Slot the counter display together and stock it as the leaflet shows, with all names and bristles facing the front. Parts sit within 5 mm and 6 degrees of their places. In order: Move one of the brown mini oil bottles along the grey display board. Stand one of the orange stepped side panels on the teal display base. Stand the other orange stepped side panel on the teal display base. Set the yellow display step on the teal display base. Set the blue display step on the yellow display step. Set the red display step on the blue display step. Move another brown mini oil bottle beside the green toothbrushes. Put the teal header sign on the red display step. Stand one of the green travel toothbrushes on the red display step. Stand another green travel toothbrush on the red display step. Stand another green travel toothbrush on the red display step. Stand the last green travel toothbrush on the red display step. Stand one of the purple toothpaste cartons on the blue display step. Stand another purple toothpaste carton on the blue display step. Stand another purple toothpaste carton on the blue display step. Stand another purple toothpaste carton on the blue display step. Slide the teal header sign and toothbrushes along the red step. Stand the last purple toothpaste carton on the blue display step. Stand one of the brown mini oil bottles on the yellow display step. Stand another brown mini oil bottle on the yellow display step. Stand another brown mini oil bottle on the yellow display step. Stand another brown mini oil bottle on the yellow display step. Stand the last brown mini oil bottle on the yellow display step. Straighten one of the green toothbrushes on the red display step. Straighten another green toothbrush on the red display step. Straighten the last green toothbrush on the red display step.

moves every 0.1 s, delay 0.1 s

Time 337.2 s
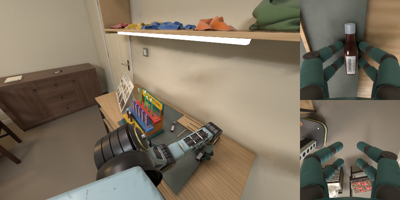C534 R615584129502600499557498418024t519480631i519520631m481520631r481480631e539531114 L580668343500600500563500423026t519523631i519481631m481480631r481523632e511617310 E570534

Lt500483493i500523489m500524489r500472488
L498498501i500520490m500522490r500471487
L498490501t500485494i500520490m500523489r500470486
L495480502501500499500i500522489m500524488r500469486
L484473505502500497500t500486495i500520490m500523489r500472487e483506505
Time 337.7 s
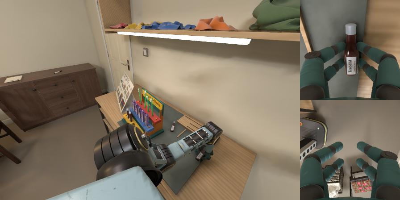C534 R615584129502600499557498418024t519480631i519520631m481520631r481480631e539531113 L580666343500600500563500423016t519518629i519486629m481484630r481522631e511617310 E570534

L469471509504500495500t500485495i500522489m500525488r500470486e467511504
L453472512506500493500t500483493i500525486m500528485r500467483
L443474513506500492500t500482492i500526485m500529484r500466482
L438476513506501492500t500481492i500527485m500530484r500465482
L436478513506501493500i500528484m500531483r500464481
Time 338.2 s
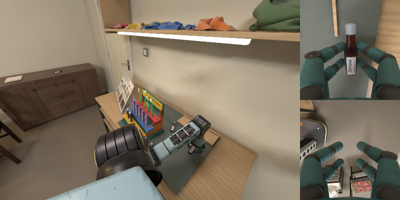C534 R615584129502600499557498418024t519480631i519520631m481520631r481480631e539531113 L564654347510599507564499423015t519517629i519486629m481484630r481521631e496621311 E570534

L435479513507500494500t499480491i500529483m500532481r500463480
L435480513507500494500i500530482m500533480r500462479
L434480512507500493500
L434481511507500492500
L433482511507500492500e446492469
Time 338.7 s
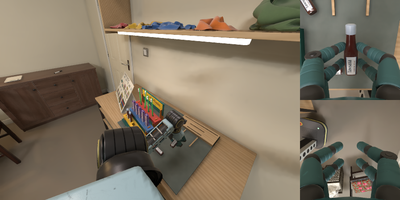C534 R615584129502600499557498418024t519480631i519520631m481520631r481480631e539531113 L538645353522596517563500422015t518517629i519486629m481484630r481521631e471624305 E570534

L433483511508500492500
L433483511508500492500
L433484511509500491500
L432485511509500490500
L432486511510500489500
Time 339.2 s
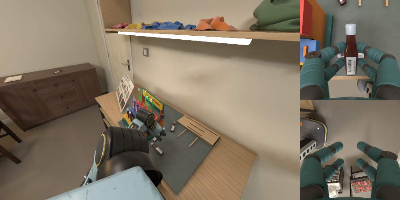C534 R615584129502600499557498418024t519480631i519520631m481520631r481480631e540532114 L510637358535589527562499422015t518517629i519486629m481484630r481521631e451619289 E570534

L432487512511500487500
L432489513512500486500
L434491514514500485500
L438493516515499483500
L446497517515499482500
